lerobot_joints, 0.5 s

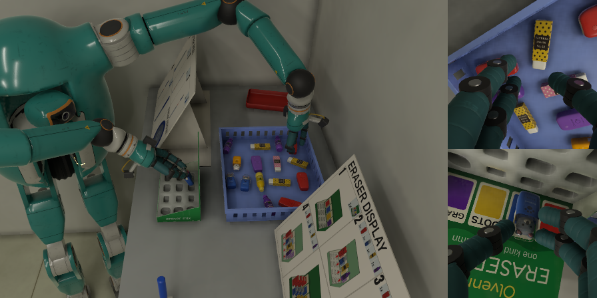R joints 101 8 -95 103 26 -44 -26, 317 292 77, 31 74 -60, -95 18 -27, 20, tips 0 -16 145, 12 23 147, -12 19 146. L joints 88 101 -104 82 -81 74 -58, 341 649 79, -13 19 -97, 57 -79 -23, 27, tips 0 33 144, 12 -14 156, -12 -8 156. Torso joints 485. Base. Camera 1104 35 862, -68 34 -65, 43 90 2
{"right_j1.pos": 100.6, "right_j2.pos": 8.1, "right_j3.pos": -94.6, "right_j4.pos": 102.7, "right_j5.pos": 26.4, "right_j6.pos": -44.3, "right_j7.pos": -26.3, "right_grip.pos": 16, "right_thumb_x.pos": 0.0, "right_thumb_y.pos": -15.8, "right_thumb_z.pos": 145.0, "right_index_x.pos": 11.5, "right_index_y.pos": 22.7, "right_index_z.pos": 146.8, "right_middle_x.pos": -11.5, "right_middle_y.pos": 19.4, "right_middle_z.pos": 146.3, "left_j1.pos": 87.7, "left_j2.pos": 101.3, "left_j3.pos": -104.1, "left_j4.pos": 82.4, "left_j5.pos": -81.3, "left_j6.pos": 74.1, "left_j7.pos": -57.6, "left_grip.pos": 21, "left_thumb_x.pos": 0.0, "left_thumb_y.pos": 33.1, "left_thumb_z.pos": 143.9, "left_index_x.pos": 11.5, "left_index_y.pos": -13.9, "left_index_z.pos": 156.0, "left_middle_x.pos": -11.5, "left_middle_y.pos": -8.1, "left_middle_z.pos": 155.7, "t1.pos": 484.6, "forward.pos": 0.0, "left.pos": 0.0, "turn_left.pos": 0.0}

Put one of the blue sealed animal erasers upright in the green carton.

{"right_j1.pos": 100.3, "right_j2.pos": 8.8, "right_j3.pos": -96.5, "right_j4.pos": 100.9, "right_j5.pos": 26.5, "right_j6.pos": -38.4, "right_j7.pos": -29.2, "right_grip.pos": 4, "right_thumb_x.pos": 0.0, "right_thumb_y.pos": -9.4, "right_thumb_z.pos": 142.6, "right_index_x.pos": 11.5, "right_index_y.pos": 22.8, "right_index_z.pos": 147.2, "right_middle_x.pos": -11.5, "right_middle_y.pos": 11.3, "right_middle_z.pos": 144.1, "left_j1.pos": 89.0, "left_j2.pos": 98.7, "left_j3.pos": -107.8, "left_j4.pos": 79.3, "left_j5.pos": -78.3, "left_j6.pos": 74.1, "left_j7.pos": -65.9, "left_grip.pos": 22, "left_thumb_x.pos": 0.0, "left_thumb_y.pos": 33.0, "left_thumb_z.pos": 144.0, "left_index_x.pos": 11.5, "left_index_y.pos": -13.4, "left_index_z.pos": 156.0, "left_middle_x.pos": -11.5, "left_middle_y.pos": -13.4, "left_middle_z.pos": 156.5, "t1.pos": 484.6, "forward.pos": 0.1, "left.pos": 0.0, "turn_left.pos": 0.0}
